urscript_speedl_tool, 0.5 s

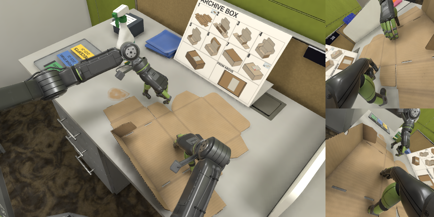R 80 765 437, 0 100 2, -42 -2 91, 96, tips 16 -9 122, 21 106 124, 4 107 125, -13 107 122, -28 104 102. L -16 754 687, 6 100 -3, -89 6 45, 35, tips 15 -12 111, 15 -82 112, 7 -44 74, -10 -40 66, -21 -39 59. Base. Camera 781, 1 76 65, 100 -1 0

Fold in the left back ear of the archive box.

speedl(in_tool([0.000, 0.000, 0.000, 0.00, 0.00, 0.00]), a=5) # right
rq_move(29) # right
set_thumb([0.000, 0.000, 0.000]) # right
set_index([0.000, 0.000, 0.000]) # right
set_middle([-0.001, -0.002, -0.001]) # right
set_ring([0.000, 0.000, 0.000]) # right
set_little([0.000, 0.000, 0.000]) # right
speedl(in_tool([0.003, -0.011, 0.045, 0.00, 0.00, 0.01]), a=5) # left
rq_move(161) # left
set_thumb([0.000, 0.000, 0.000]) # left
set_index([0.000, 0.000, 0.000]) # left
set_middle([0.000, 0.000, 0.000]) # left
set_ring([0.000, 0.000, 0.000]) # left
set_little([0.000, 0.000, 0.000]) # left
set_base([0.000, 0.000, 0.000])
